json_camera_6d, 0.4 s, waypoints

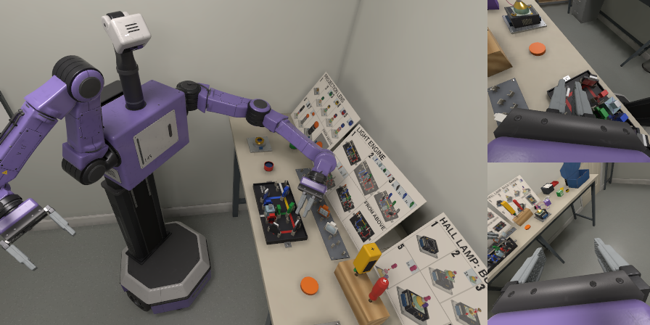R -458 204 736, 72 69 5, -56 63 -54, 94. L 210 182 1118, -43 90 -10, -86 -38 34, 17. Base. Camera 1000, 5 -73 -69
{"right": {"position": [-0.458, 0.204, 0.736], "rotation": [0.399, -0.363, -0.842, -0.564, 0.626, -0.538], "gripper": 0.094}, "left": {"position": [0.210, 0.182, 1.118], "rotation": [-0.267, -0.234, -0.935, -0.861, -0.377, 0.340], "gripper": 0.017}, "base": [0.000, 0.000, 0.000]}

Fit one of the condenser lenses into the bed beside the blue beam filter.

{"right": {"position": [-0.458, 0.204, 0.736], "rotation": [0.399, -0.363, -0.842, -0.565, 0.626, -0.538], "gripper": 0.094}, "left": {"position": [0.242, 0.130, 1.161], "rotation": [0.008, -0.149, -0.989, -0.998, -0.067, 0.002], "gripper": 0.017}, "base": [0.000, 0.000, 0.000]}
